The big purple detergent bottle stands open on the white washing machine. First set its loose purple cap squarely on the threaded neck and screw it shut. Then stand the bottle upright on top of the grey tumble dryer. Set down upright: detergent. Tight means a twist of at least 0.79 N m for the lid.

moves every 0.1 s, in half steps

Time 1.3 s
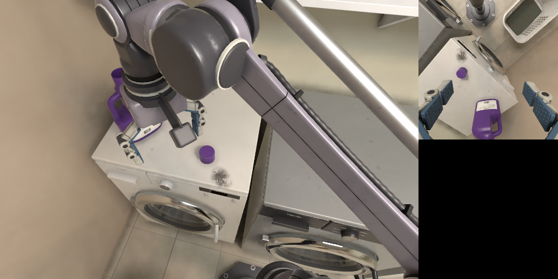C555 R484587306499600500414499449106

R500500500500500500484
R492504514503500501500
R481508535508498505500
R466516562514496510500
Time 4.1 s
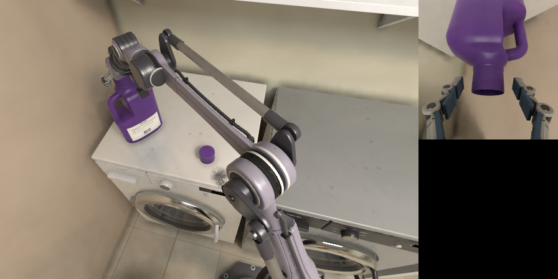C555 R433615390457574552423500436080

R490514512
R497504503
hold
R500498500500500500460
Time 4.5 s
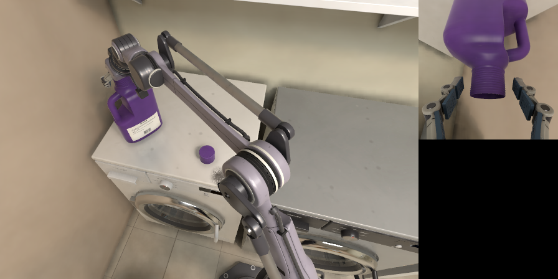C555 R433616391457574552423500436080

R500500500500500500460
R500500500500500500460
R500500500500500500460
R500500500500500500490
R500500500500500500490
R500500500500500500490
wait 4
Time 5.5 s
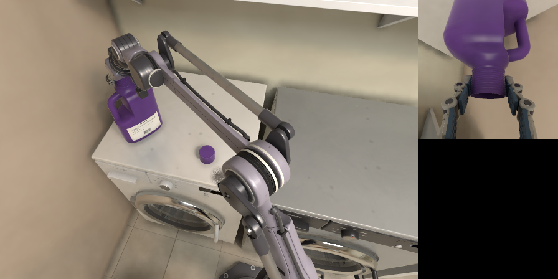C555 R433616391457574552423500436051

R499488498
R505476496
R517468487500498500500
R535466474501496502500
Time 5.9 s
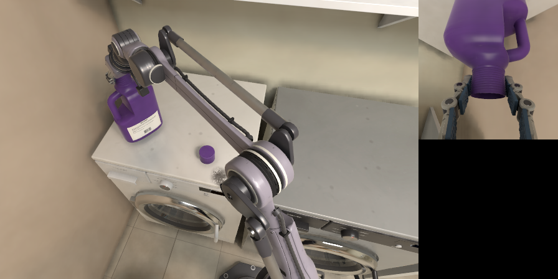C555 R434614390457575551423500436051

R555468458502494499500
R567478450502490499500
R573488445499488498500
R575492444499490498500
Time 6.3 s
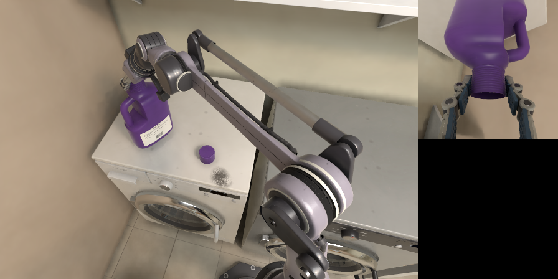C555 R447611380454574548428500431051

R572492447500490500500
R565492452500490500500
R555496458500492500500
R545500466500494500500
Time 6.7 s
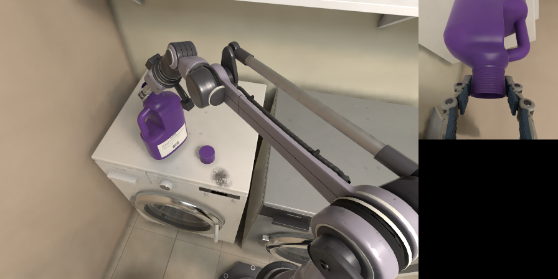C555 R462611369451575544434500425051

R530510478
R519518487503498501500
R508518493
R503512497
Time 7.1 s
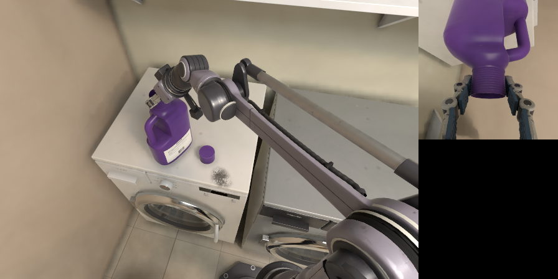C555 R465616367449574544435500424051

R501504497
hold
hold
R501492497500500500500
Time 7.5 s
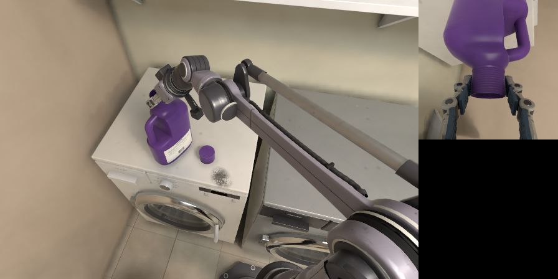C555 R466616367449574544435500424051

hold
hold
hold
R502492499
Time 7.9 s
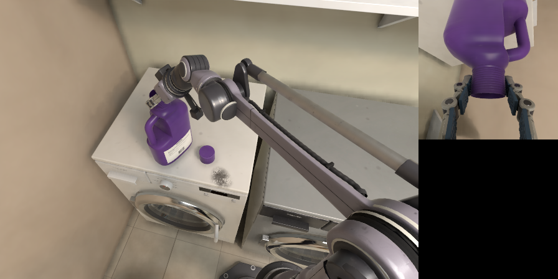C555 R466616367449574544435500424051

R501492497500500500500
hold
hold
hold
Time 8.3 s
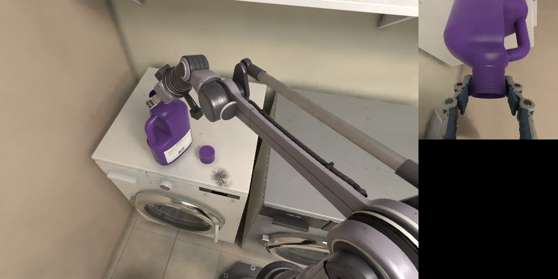C555 R466616367449574544435500424051

R500500500500500500533
hold
hold
R502502499
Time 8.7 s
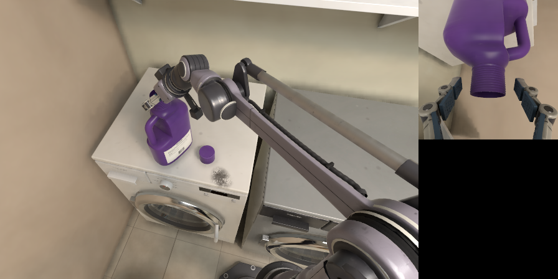C555 R466615367449574544435500424084

R504500499
R513488489
R530476476497500497500
R567472468489498487500
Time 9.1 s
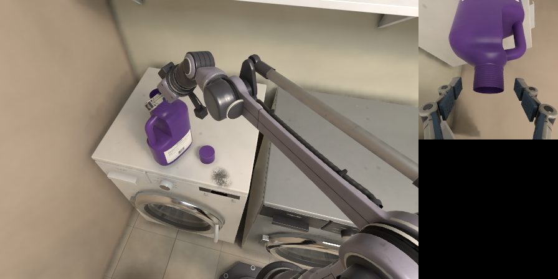C555 R470612364451576542435500424084

R598484465480494475500
R606522469474494471500
R594562478473494467500
R568598487472494466500
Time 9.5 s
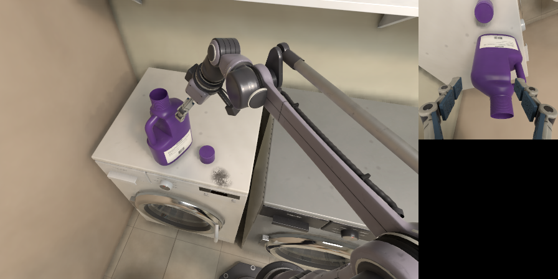C555 R491619358467591526438500421084

R542620493472494466500
R521630494472494466500
R509628496474494465500
R506622498477494466500
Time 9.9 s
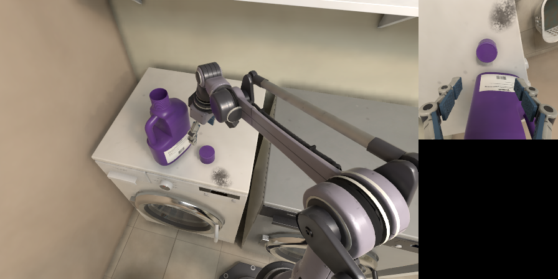C555 R495647358491599507442500418084

R503614497479494472500
R501592497487496483500
R500564500
R500532500
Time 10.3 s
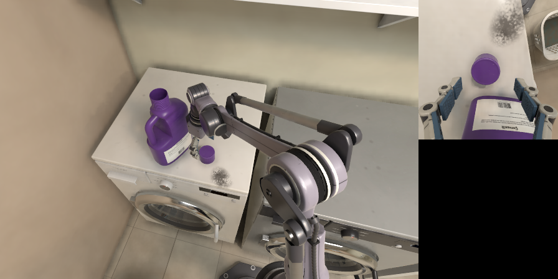C555 R496665357501600499444500417084

R501510502
hold
hold
R502510499500500500494
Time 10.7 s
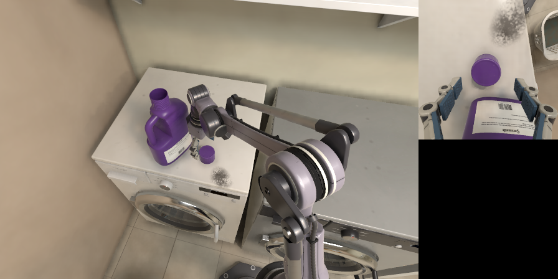C555 R496665357501600499444500417084

R502522499
R504536500
R506544500501502502500
R506544500
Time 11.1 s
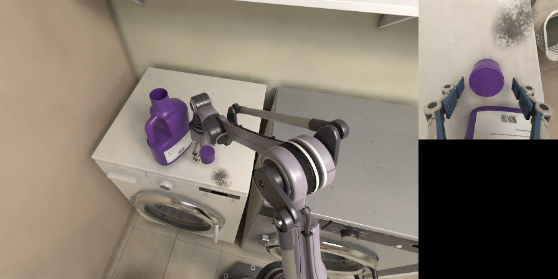C555 R497673357500600500443500418078

R504538500
R503528501
R503518501
R502510499
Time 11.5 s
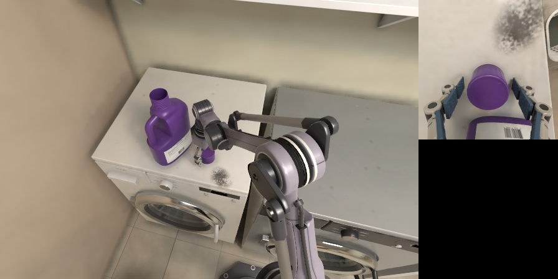C555 R497679358500600500443500418078

hold
hold
R500500500502500499460
R500500500502500499460
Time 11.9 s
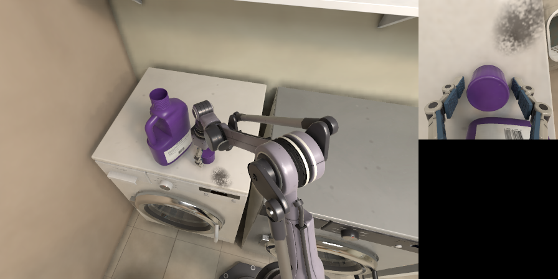C555 R498679357500600500443500418071

R500500500500500500460
R500498500500500500460
R500500500500500500490
R500500500500500500490
R500500500500500500490
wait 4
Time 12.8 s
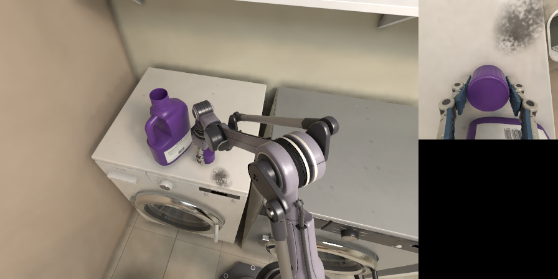C555 R498679358500600500443500418056

R500476500
R500448500500496500500
R500418500500474500500
R500398500498450501500
